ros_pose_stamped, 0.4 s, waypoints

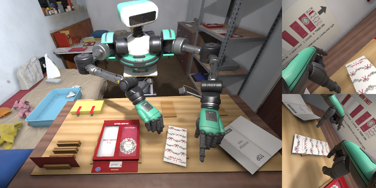R 666 67 90, 16 9 -98, 71 68 18, 16, tips 15 25 124, 16 69 125, 6 43 74, -10 40 66, -21 40 59. L 756 218 105, 27 -12 -96, -93 23 -29, 72, tips 15 12 123, 15 -106 124, 6 -43 74, -10 -40 66, -22 -39 59. Base. Camera 1010 29 542, -80 -3 -60, 0 100 -5
right_pose: {position: {x: 0.6659, y: 0.0672, z: 0.0899}, orientation: {x: 0.395, y: 0.914, z: 0.075, w: 0.053}}
right_gripper: {position: 0.0162}
right_thumb: {thumb_x: 0.0151, thumb_y: 0.0248, thumb_z: 0.1243}
right_index: {index_x: 0.0155, index_y: 0.0686, index_z: 0.1250}
right_middle: {middle_x: 0.0062, middle_y: 0.0435, middle_z: 0.0740}
right_ring: {ring_x: -0.0102, ring_y: 0.0403, ring_z: 0.0658}
right_little: {little_x: -0.0211, little_y: 0.0396, little_z: 0.0593}
left_pose: {position: {x: 0.7561, y: 0.2182, z: 0.1048}, orientation: {x: -0.604, y: 0.783, z: -0.133, w: 0.069}}
left_gripper: {position: 0.0715}
left_thumb: {thumb_x: 0.0148, thumb_y: 0.0120, thumb_z: 0.1231}
left_index: {index_x: 0.0149, index_y: -0.1056, index_z: 0.1236}
left_middle: {middle_x: 0.0064, middle_y: -0.0434, middle_z: 0.0743}
left_ring: {ring_x: -0.0096, ring_y: -0.0404, ring_z: 0.0661}
left_little: {little_x: -0.0216, little_y: -0.0390, little_z: 0.0593}
base: {forward: 0.0000, left: 0.0000, turn_left: 0.000}

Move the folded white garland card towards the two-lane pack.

right_pose: {position: {x: 0.6177, y: -0.0485, z: 0.0858}, orientation: {x: 0.479, y: 0.872, z: -0.098, w: -0.021}}
right_gripper: {position: 0.0163}
right_thumb: {thumb_x: 0.0153, thumb_y: 0.0242, thumb_z: 0.1240}
right_index: {index_x: 0.0154, index_y: 0.0687, index_z: 0.1250}
right_middle: {middle_x: 0.0061, middle_y: 0.0434, middle_z: 0.0740}
right_little: {little_x: -0.0210, little_y: 0.0396, little_z: 0.0588}
left_pose: {position: {x: 0.7492, y: 0.2009, z: 0.1006}, orientation: {x: -0.804, y: 0.584, z: -0.095, w: 0.056}}
left_gripper: {position: 0.0721}
left_thumb: {thumb_x: 0.0149, thumb_y: 0.0125, thumb_z: 0.1230}
left_index: {index_x: 0.0149, index_y: -0.1061, index_z: 0.1239}
left_middle: {middle_x: 0.0056, middle_y: -0.0433, middle_z: 0.0743}
left_ring: {ring_x: -0.0096, ring_y: -0.0404, ring_z: 0.0664}
left_little: {little_x: -0.0214, little_y: -0.0391, little_z: 0.0593}
base: {forward: 0.0000, left: -0.0001, turn_left: 0.000}
